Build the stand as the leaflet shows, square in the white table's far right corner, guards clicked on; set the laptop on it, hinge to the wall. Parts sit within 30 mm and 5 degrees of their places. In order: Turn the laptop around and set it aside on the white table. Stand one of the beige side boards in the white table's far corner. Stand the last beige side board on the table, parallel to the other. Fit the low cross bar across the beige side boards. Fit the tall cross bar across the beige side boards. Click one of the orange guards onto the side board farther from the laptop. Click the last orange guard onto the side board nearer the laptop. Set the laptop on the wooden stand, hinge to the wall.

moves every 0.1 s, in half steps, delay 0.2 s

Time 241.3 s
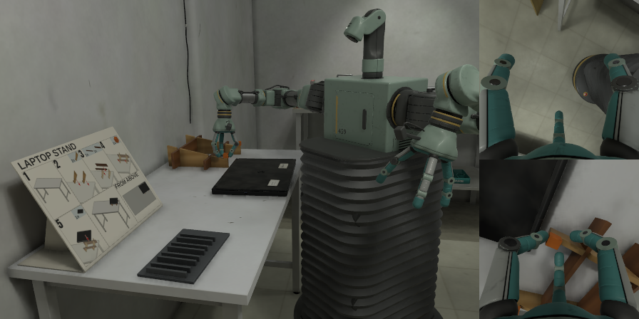C515 R481608668493598483404498526040t500472647i524514646m476514646e547558709 L593581458466594497438480576142t500582647i570459647m429459646e679547451

R505436473503494501500t500473500i521512500m479512500 L502502495508504503500
R515436436507486501500t500473500i523513500m477514500e462476489 L503504492511504504500
R522452400512476501500t500475500i524514500m476514500e442478480 L504506489512504503500
R527472373516470501500t500476500i524514500m476514500 L503506488512504503500
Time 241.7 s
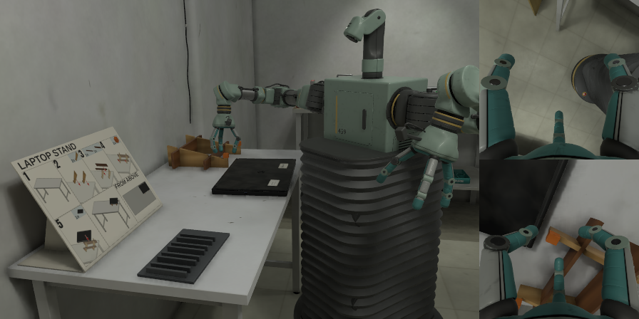C515 R481602666493598484403497525080t500450647i541524647m459523647e546557709 L592581457465594500439477576142t500582647i570459647m429459646e680547452

R530486360516466501500i519511499m481511499 L503508488514506502500
R533492357514466502500t500490500 L501510488517508503500
R538492357511464499500t500494499 L503512488517508503500
R540490358507462497500 L503512488518508505500
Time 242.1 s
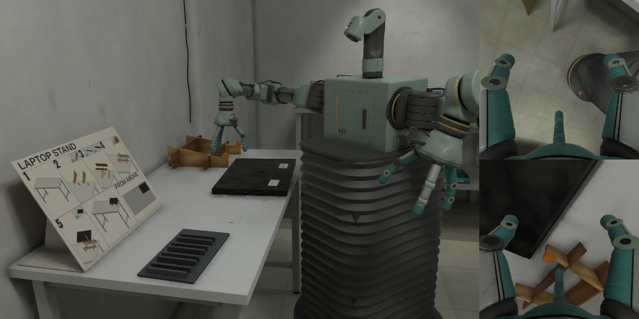C515 R485597646494599491401495509141t500422647i569540647m431540647e536552705 L593583455464593508442471576142t500582647i570459647m429459646e681547453

R543488359504460494500 L503512488518506505500
R546486362500460491500 L503514488518506505500
R549482363497460488500 L503516488520506504500
R553482366491460486500e410464400 L503518488518508505500
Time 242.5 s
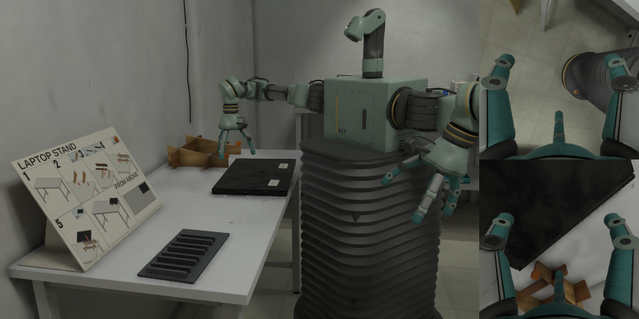C515 R491596624497600495401497488142t500417646i571541646m429541646e518546694 L593585454462591519446462575142t500582647i570459647m429459646e682547454

R553480366486460484500 L503520488517508503500
R553482367482460484500 L503520488517508503500
R555482367479460483500 L501522488519508502500
R556484368475462485500 L501522488520508504500
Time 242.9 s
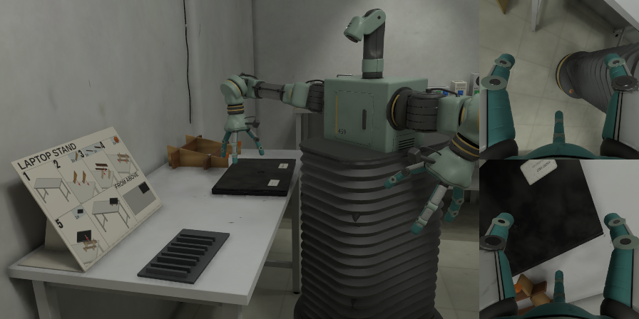C515 R499594601506599491406503466142t500417646i571541646m429541646e503540678 L593588452461587530450453573142t500582647i570459647m429459646e683547454

R557488370471464485500 L500524487518506505500
R560492371466464487500 L503524488518506505500
R563496374462466489500 L503524488515506504500
R568502376459466492500 L502524490515506504500
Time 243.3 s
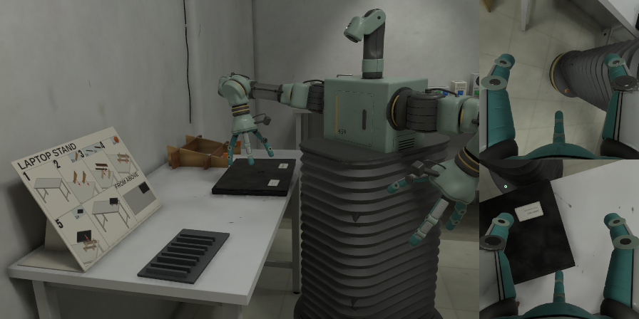C515 R509592580517597481416505447142t500417646i571541646m429541646e493539663 L593592450461583540454445569142t500582647i570459647m429459646e681548453

R572508379458468495500 L500524491515506504500
R575514380456470496500 L500524491515506504500
R576518383457472498500 L500522491512506503500
R578522387456472500500 L501522493512504503500
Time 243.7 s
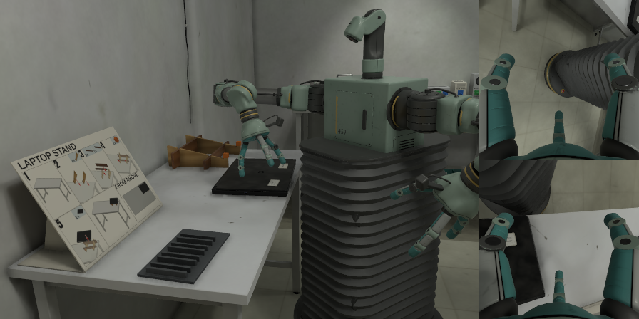C515 R520592559527590465427495432142t500417646i571541646m429541646e487544649 L593596448461578549458438566142t500582647i570459647m429459646e679548452

R577522394457474502500 L502518495512504501500
R572522403459476501500 L502518495510504502500
R564520415463480502500e503586430 L500514496510504502500
R553518429470484501500e508580441 L501514497508504503500
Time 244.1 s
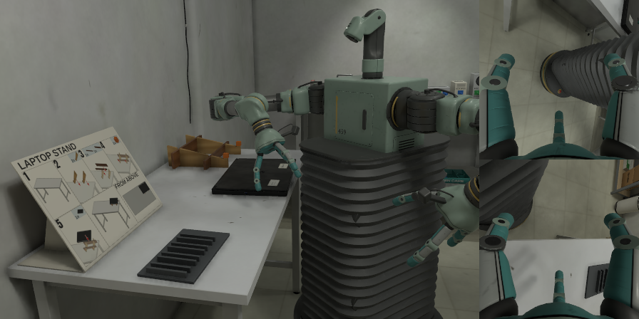C515 R532596540533580450438479424142t500417646i571541646m429541646e484555635 L593600447461574555460432562142t500582647i570459647m429459646e677548450

R539512451477490502500 L502510499
R522506472 L500504500503502501500
hold
hold
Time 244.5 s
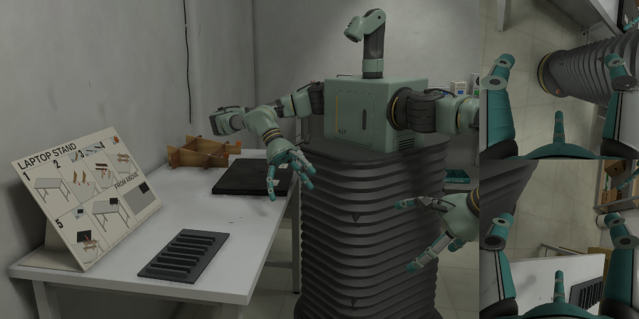C515 R540598529538572441445466423142t500417646i571541646m429541646e485567624 L593602446461571559462429560142t500582647i570459647m429459646e675549449

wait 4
R500498504
hold
hold
hold
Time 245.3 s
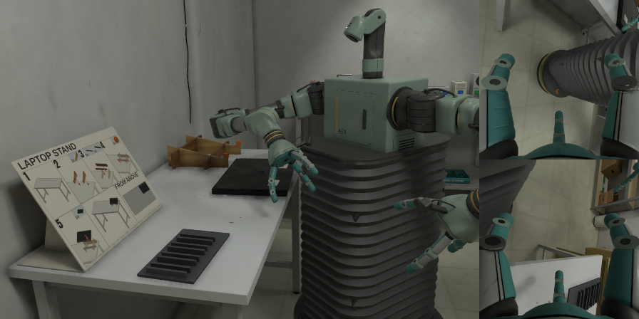C515 R541599528538571440446464424142t500417646i571541646m429541646e485569623 L593602446462570560462429560142t500582647i570459647m429459646e674549449

B499499499
B496494490
R502498504 L502496504 B489485473
B481475455
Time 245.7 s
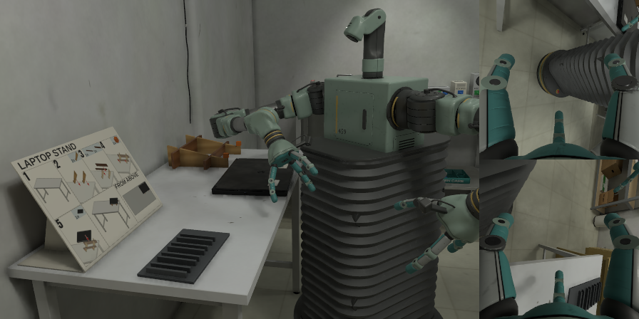C515 R541599528537571440445465424142t500417646i571541646m429541646e485569624 L593603446462570560463429560142t500582647i570459647m429459646e674549449

B476468442
B474465438
B475467441
B479473451
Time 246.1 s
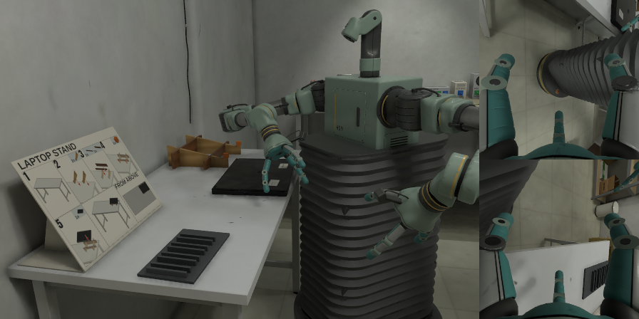C515 R536599552529571435436464432142t500417646i571541646m429541646e493569650 L577602463470571564471429564142t500582647i570459647m429459646e661549453

B486482467
B494492484
B497491486
B496481472
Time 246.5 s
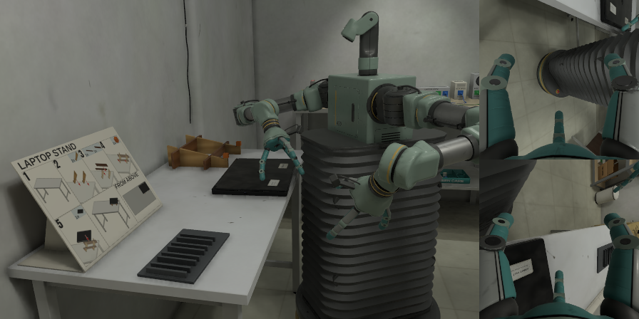C515 R536598574521570432428464441142t500417646i571541646m429541646e506569679 L565602481478571567479429568142t500582647i570459647m429459646e644549462

B492468453
B489459441
B487455437
B488458442
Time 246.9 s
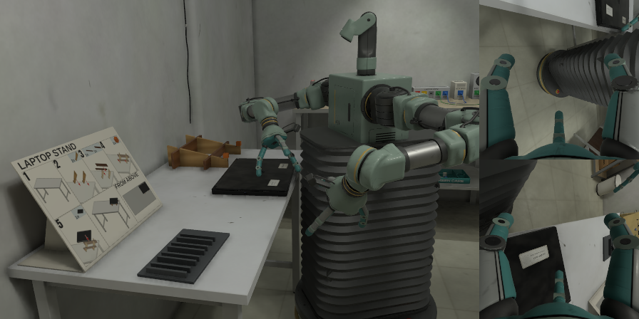C515 R532599589514571431422465448142t500417646i571541646m429541646e512569695 L552603494485570570486429569142t500582647i570459647m429459646e633549467

B490467453
B494481471
B498491486
B501490484
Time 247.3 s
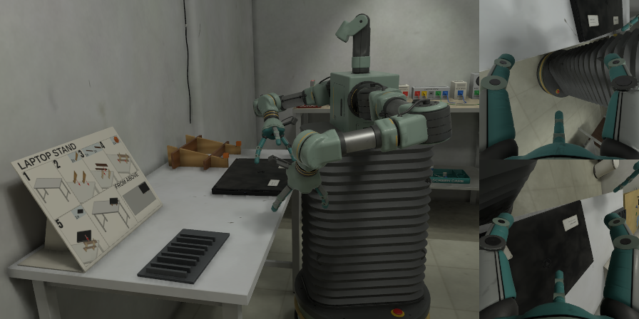C515 R532598621503570429415464461142t500417646i571541646m429541646e529569729 L538602524496571570497430571142t500582647i570459647m429459646e611549484

B503478468
B504465450
B504457440
B504454437
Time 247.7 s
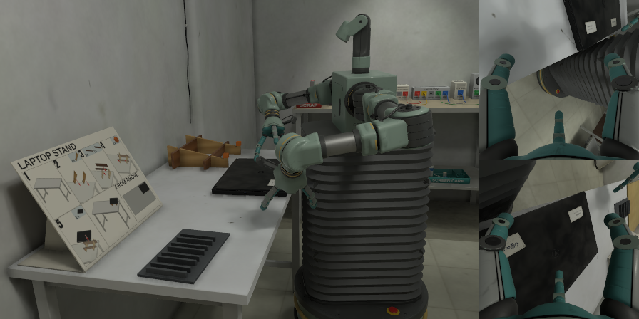C515 R531599630498572430413465466142t500417646i571541646m429541646e536569740 L530604533501570572501428570142t500582647i570459647m429459646e602549491

B504458442
B503468455
B502482473
hold
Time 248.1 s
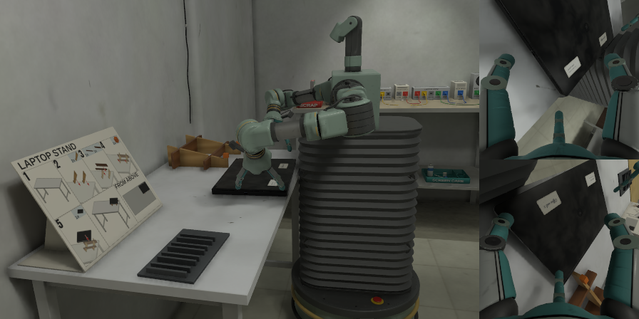C515 R532599667486570430408464482142t500417646i571541646m429541646e555569771 L513602571513571569514430570142t500582647i570459647m429459646e577549514

hold
hold
hold
hold
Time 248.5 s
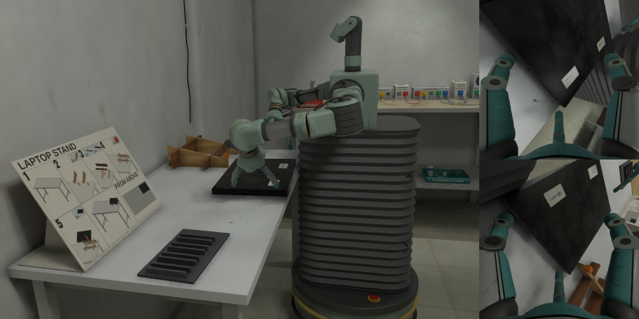C515 R532599670484571431408464485142t500417646i571541646m429541646e560569778 L511603575515570569516429569142t500582647i570459647m429459646e571549520

hold
hold
R502498499
hold
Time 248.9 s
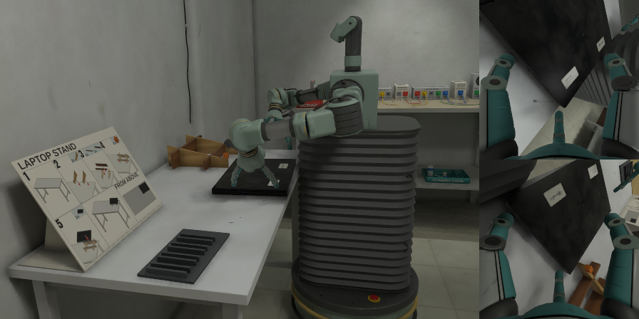C515 R532599671484571431408464485142t500417646i571541646m429541646e561569778 L511602576515571569516429569142t500582647i570459647m429459646e570549520

hold
hold
R502516499 L503510503
R501534493 L504524505
R501556488 L507540506
